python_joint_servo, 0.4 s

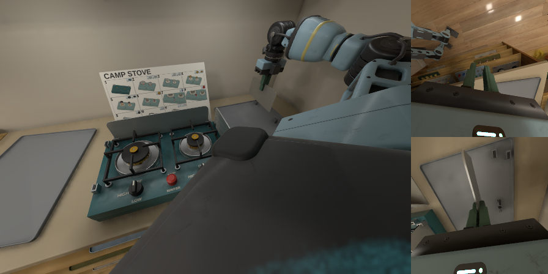R joints 69 106 -47 78 -79 92 13, 292 -724 167, 1 0 -100, -59 -81 -1, 3. L joints 126 71 -79 124 -72 107 -11, 370 328 222, 0 0 -100, 92 38 0, 18. Torso joints 439. Base. Head -54 46. Camera 143 -65 472, 41 -56 -72, -80 -59 0
right.servo_j([1.198, 1.847, -0.816, 1.368, -1.377, 1.598, 0.231])
right.gripper.move(0.003)
left.servo_j([2.206, 1.235, -1.375, 2.172, -1.262, 1.865, -0.186])
left.gripper.move(0.018)
torso.move(0.439)
base.move(0.000, 0.000, 0.000)
head.move(-0.935, 0.804)

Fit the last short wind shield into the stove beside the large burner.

right.servo_j([1.198, 1.734, -0.567, 1.553, -1.448, 1.801, 0.524])
right.gripper.move(0.000)
left.servo_j([2.208, 1.235, -1.373, 2.172, -1.260, 1.867, -0.185])
